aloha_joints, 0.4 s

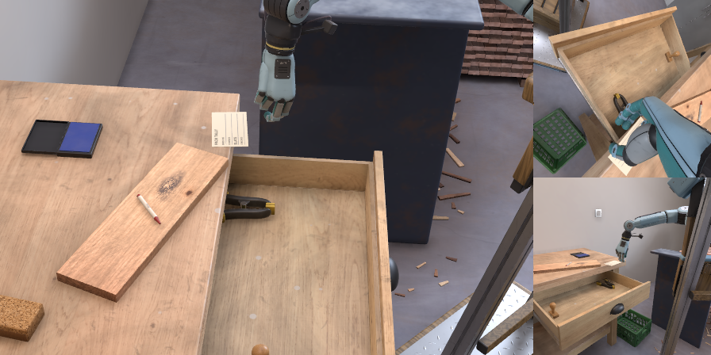R joints -9 67 74 91 -63 62 -64, 626 437 212, 49 -5 -87, -77 44 -46, 31, tips 15 23 125, 24 69 125, 6 70 125, -10 40 66, -21 39 60. Torso joints 635. Camera -510 1482 1249, 58 -53 -63, -66 -75 3
[-0.162, 1.171, 1.295, 1.586, -1.100, 1.080, -1.113, 0.32, 0.015, 0.023, 0.125, 0.024, 0.069, 0.125, 0.006, 0.070, 0.125, -0.010, 0.040, 0.066, -0.021, 0.039, 0.060, 0.635]

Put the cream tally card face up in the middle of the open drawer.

[-0.199, 1.142, 1.268, 1.706, -1.278, 1.047, -1.251, 0.31, 0.015, 0.025, 0.125, 0.024, 0.069, 0.125, 0.006, 0.069, 0.125, -0.010, 0.041, 0.066, -0.021, 0.039, 0.060, 0.636]
